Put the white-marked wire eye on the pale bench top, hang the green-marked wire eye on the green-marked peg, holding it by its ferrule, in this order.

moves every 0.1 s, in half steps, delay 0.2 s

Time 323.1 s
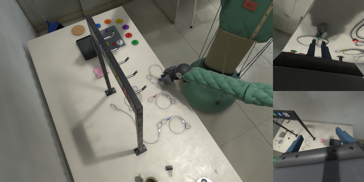C563 R459623470445558440425498566110e520646612 L528787418452582530447500415020e648687336

L503504500
hold
L502498501
L502498501500500500481
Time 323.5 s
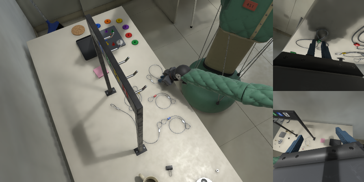C563 R459623470445558440425498566110e520646612 L528789418451582530447500415020e647688336

hold
hold
hold
hold
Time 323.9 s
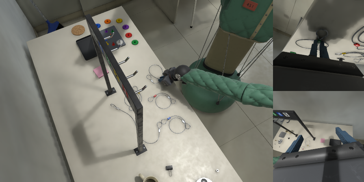C563 R459623470445558440425498566110e520646612 L528790418452582530447500415009e647688336

hold
hold
hold
L503498500
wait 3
L504482501502498501500
L503464503503494500500
L502442501507486498500
L500424503511476496500
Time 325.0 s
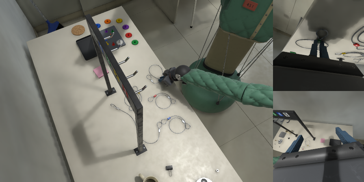C563 R459623470445558440425498566110e520646612 L528788418451582530448500415009e649687336

L499404502516462493500
L497392503522450492500
L496390502525446492500e514488493
L496392502526444493500e514494493
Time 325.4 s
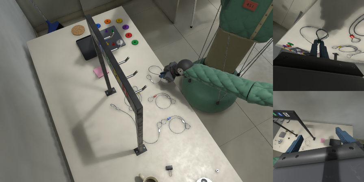C563 R459623470445558440425498566110e520646612 L528772418448581527467510406009e653683333

L494398501527446496500e508496496
L493400499529444496500e508506496
L491400498529444496500e500502500
L493402496529444496500
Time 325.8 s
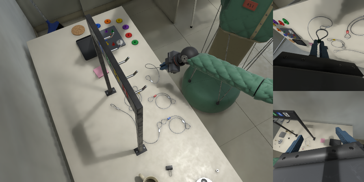C563 R459623470445558440425498566110e520646612 L526748418442579520510531406009e656681331

L493406496528446497500
L490406494530446499500
L489410491531446500500
L491410489531446503500
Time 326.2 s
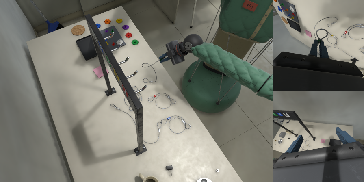C563 R459623470445558440425498566110e520647612 L524729417438577512545549425009e657681331

L490412487531446503500
L489412485531446503500
L486416483531448503500
L484418482533448504500
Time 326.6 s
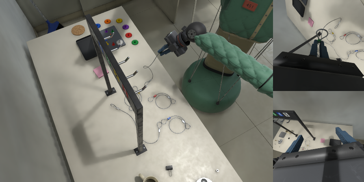C563 R459623470445558440425498566110e520647612 L521711414434575505567563461009e655681332

L484420479533448507500
L486424476533450507500
L486426473532450508500
L485428472532450508500
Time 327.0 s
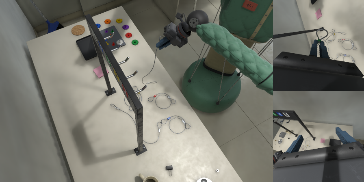C563 R459623470445558440425498566110e520647612 L518695409431572497572569503009e652680333

L481430466534448510500
L481434463535448511500
L481438461537448512500
L481442461534450513500
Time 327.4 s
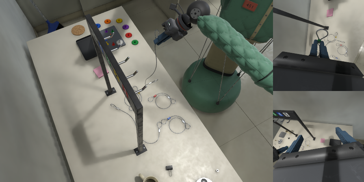C563 R459623470445558440425498566110e520647612 L514683403429570490562568539009e648680335

L479446456533452514500
L480448452534450515500
L478454448536450517500
L477458450534452518500
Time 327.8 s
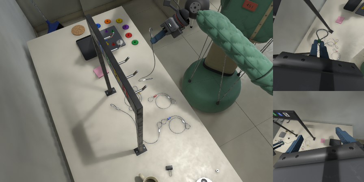C563 R459623470445558440425498566110e520647612 L509671393428567481531556577009e645682337

L475464445533452520500e469528521
L475466440533452520500
L474472437535452521500
L474476437533454523500
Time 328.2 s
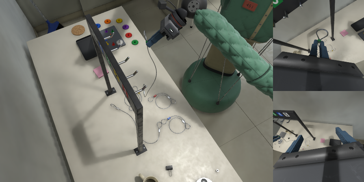C563 R459623470445558440425498566110e520646612 L504664383428564473500539592009e640686340

L473482436533456523500
L475486440529460522500
L482490453520470517500
L490494471512480510500
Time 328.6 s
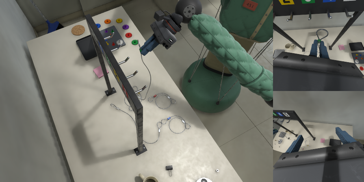C563 R459623470445558440425498566110e520646612 L497661370428561466466513593009e636691344

L497496487505490507500
L503496497
hold
L504496501500500500500
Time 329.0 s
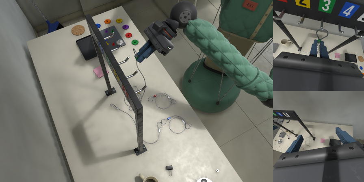C563 R459623470445558440425498566110e520646612 L495660364429558461454503589009e635693345

hold
hold
hold
hold
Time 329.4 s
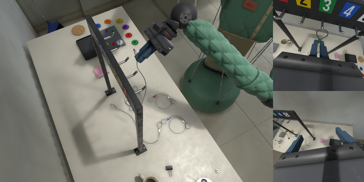C563 R459623470445558440425498566110e520646612 L495660364429558461454503589009e635692345

hold
hold
hold
hold
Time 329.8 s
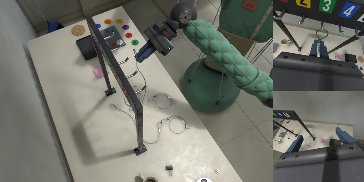C563 R459623470445558440425498566110e520646612 L495660364429558461454503589009e635692345

hold
hold
hold
hold
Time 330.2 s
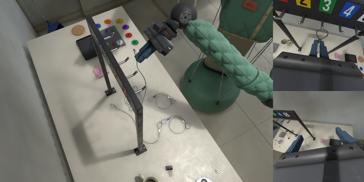C563 R459623470445558440425498566110e520646612 L495660364429558461454503589009e635692345

hold
hold
hold
hold
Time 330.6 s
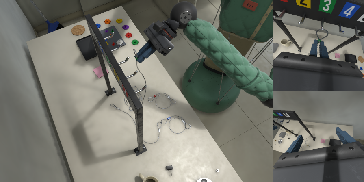C563 R459623470445558440425498566110e520646612 L495660364429558461454503589009e635692345

hold
hold
hold
hold
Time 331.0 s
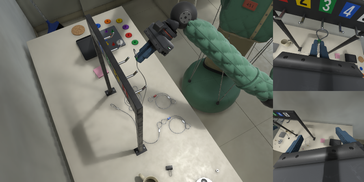C563 R459623470445558440425498566110e520646612 L495660364429558461454503589009e635692345

L491496495
L478500489
L472506487
L472514487
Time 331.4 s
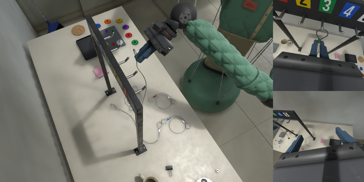C563 R459623470445558440425498566110e520646612 L493660363429559461454503589009e634692345

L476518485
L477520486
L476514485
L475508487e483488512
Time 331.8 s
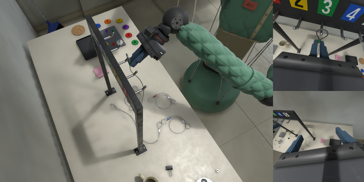C563 R459623470445558440425498566110e520646612 L487664360429559461454503589009e631693347

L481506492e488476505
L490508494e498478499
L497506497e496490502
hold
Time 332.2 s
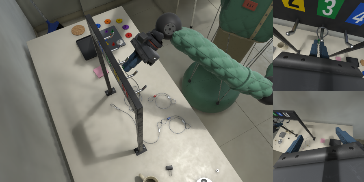C563 R459623470445558440425498566110e521646612 L482667358429558461454503589009e631689347

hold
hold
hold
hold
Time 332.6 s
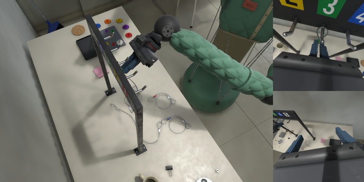C563 R459623470445558440425498566110e520647612 L481668357429558461454503589009e631689347

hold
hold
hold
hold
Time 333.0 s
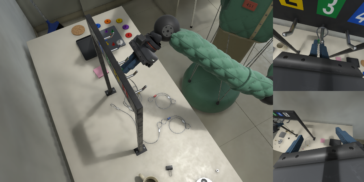C563 R459623470445558440425498566110e520647612 L481668357429558461454503589009e631689347

hold
hold
hold
hold
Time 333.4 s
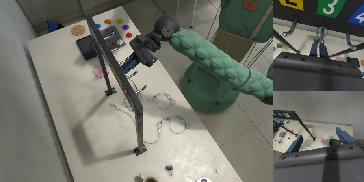C563 R459623470445558440425498566110e520647612 L481668357429558461454503589009e631689347

hold
hold
hold
hold
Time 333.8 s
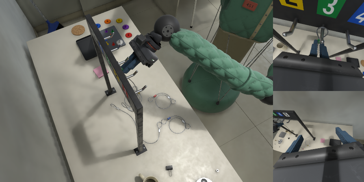C563 R459623470445558440425498566110e520647612 L481668357429558461454503589009e631689347

hold
hold
hold
hold
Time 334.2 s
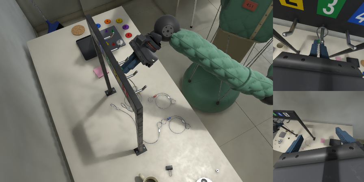C563 R459623470445558440425498566110e520647612 L481668357429558461454503589009e631689347

hold
hold
hold
L504496501500500500531
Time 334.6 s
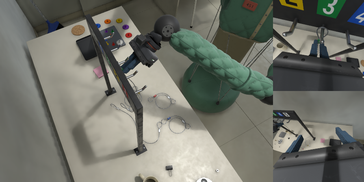C563 R459623470445558440425498566110e520647612 L481668357429558461454503589009e631689347

hold
hold
hold
hold
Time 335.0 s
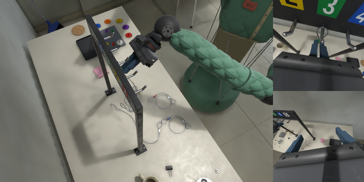C563 R459623470445558440425498566110e520647612 L482668357429559461454503589024e631689347

hold
L506496502
L518496510
L534496518
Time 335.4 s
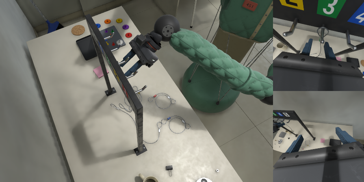C563 R459623470445558440425498566110e520647612 L482668357429559461454503589040e631689347

L555498528
L573502535
L585506542
L583508541
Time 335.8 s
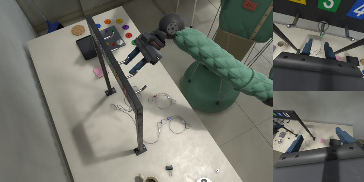C563 R459623470445558440425498566110e520647612 L489668361429558461454503589040e637691343

L570508538
L549504525
L527502515
hold
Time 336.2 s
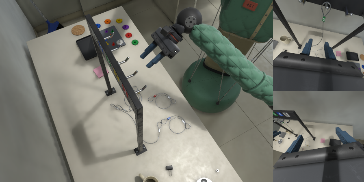C563 R460623470445558440425498566110e520647612 L504670369428558461454503589040e644695339

hold
hold
hold
hold
